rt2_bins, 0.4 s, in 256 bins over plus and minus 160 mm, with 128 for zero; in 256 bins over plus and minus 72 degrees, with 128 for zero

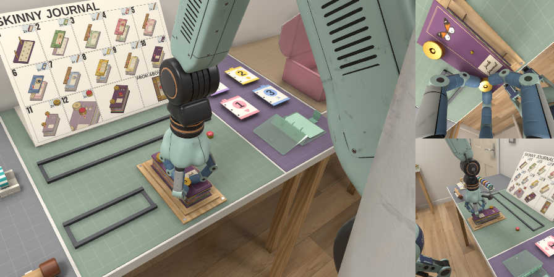R 359 -8 45, 0 0 -100, -98 -19 0, 18, tips 0 -17 131, 18 5 132, -11 11 131. Base. Camera -40 278 582, 59 -50 -64, -59 -80 7

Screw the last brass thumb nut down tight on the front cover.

0 128 128 129 128 128 128 206 128 120 131 138 132 133 119 134 133 128 128 128
